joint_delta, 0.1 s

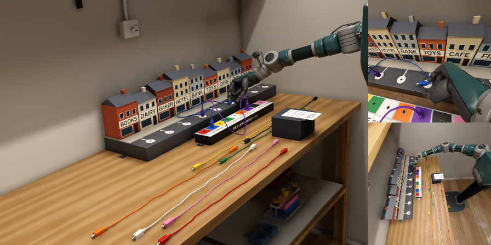R joints 69 45 -85 53 127 -31 -2, 723 -244 65, 6 64 -77, 100 -9 0, 13, tips 15 27 125, 15 67 126, 6 43 75, -10 40 66, -21 39 60. Torso joints 693. Base. Camera -220 1153 550, 62 -71 -32, -77 -64 -8

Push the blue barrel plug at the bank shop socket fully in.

R477505527504525511494499t500500499i500500499m500500500r500500500l500500500
